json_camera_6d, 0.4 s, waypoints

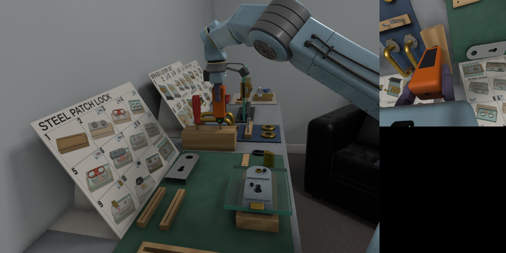R 95 -97 890, 8 94 33, -27 34 -90, 41. Base. Camera 403, -8 -94 -34
{"arm": {"position": [0.095, -0.097, 0.890], "rotation": [0.961, 0.011, -0.278, -0.265, 0.337, -0.903], "gripper": 0.041}, "base": [0.000, 0.000, 0.000]}

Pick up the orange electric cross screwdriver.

{"arm": {"position": [0.093, -0.127, 0.879], "rotation": [0.960, 0.012, -0.279, -0.266, 0.337, -0.903], "gripper": 0.032}, "base": [0.000, 0.000, 0.000]}
